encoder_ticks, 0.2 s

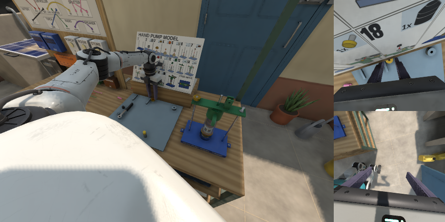R joints 147 73 -112 109 -64 115 -142, 337 -381 367, 0 0 -100, 0 -100 0, 128. L joints 83 59 -99 48 98 -76 1, 510 571 51, 0 0 -100, 21 -98 0, 40. Torso joints 360. Base. Head 45 46. Camera 128 57 550, 50 49 -71, 70 -71 0
3718,2880,769,3283,1322,3359,434,128,2991,2714,918,2595,3159,1183,2058,40,360,0,0,2048,2557,2566

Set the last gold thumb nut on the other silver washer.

3718,2880,769,3283,1322,3359,434,128,2972,2707,921,2582,3162,1198,2051,40,360,0,0,2048,2556,2566
